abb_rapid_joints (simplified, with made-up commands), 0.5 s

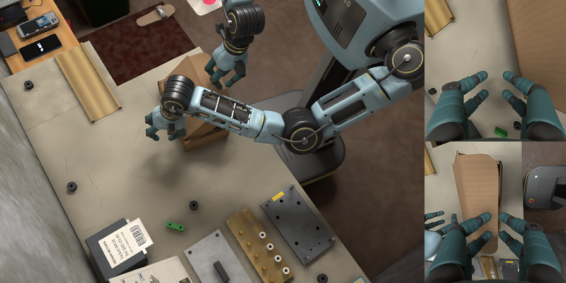R joints 109 15 -104 106 95 -76 -92, 415 16 178, 18 1 -98, -98 -2 -18, 11, tips 19 -14 131, 19 13 131, -19 14 131, -19 -14 131. L joints 57 6 -43 65 38 -95 20, 604 66 88, 18 -9 -98, -95 26 -20, 24, tips 19 20 131, 19 -20 131, -19 -20 131, -19 20 131. Torso joints 704. Base. Camera 704 522 1114, -19 -34 -92, -92 38 5
T_ROB_R: MoveAbsJ [109.2,15.3,-103.7,106.2,95.1,-76.4,-91.9], v10, fine, tool0;
T_ROB_R: g_MoveTo 11.2;
T_ROB_R: Set_thumb [18.9,-14.0,130.9];
T_ROB_R: Set_index [18.6,13.5,131.2];
T_ROB_R: Set_middle [-18.6,13.9,131.2];
T_ROB_R: Set_ring [-18.6,-13.6,131.0];
T_ROB_L: MoveAbsJ [56.5,6.3,-42.8,65.2,37.6,-95.0,20.4], v10, fine, tool0;
T_ROB_L: g_MoveTo 24.0;
T_ROB_L: Set_thumb [18.7,20.0,131.0];
T_ROB_L: Set_index [18.6,-20.1,130.9];
T_ROB_L: Set_middle [-18.6,-19.7,130.7];
T_ROB_L: Set_ring [-18.6,20.0,130.9];
Set_torso [704.4];
Set_base [0.0,0.0,0.0];

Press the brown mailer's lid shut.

T_ROB_R: MoveAbsJ [109.1,15.4,-103.7,106.2,95.0,-76.3,-92.0], v10, fine, tool0;
T_ROB_R: g_MoveTo 12.0;
T_ROB_R: Set_thumb [18.7,-14.3,131.1];
T_ROB_R: Set_index [18.6,13.8,131.3];
T_ROB_R: Set_middle [-18.6,14.0,131.6];
T_ROB_R: Set_ring [-18.6,-14.3,131.6];
T_ROB_L: MoveAbsJ [57.6,-1.2,-38.9,53.6,41.1,-92.5,24.3], v150, fine, tool0;
T_ROB_L: g_MoveTo 24.1;
T_ROB_L: Set_thumb [18.7,20.9,130.9];
T_ROB_L: Set_index [18.6,-20.6,130.7];
T_ROB_L: Set_middle [-18.6,-19.8,130.6];
T_ROB_L: Set_ring [-18.6,20.1,130.9];
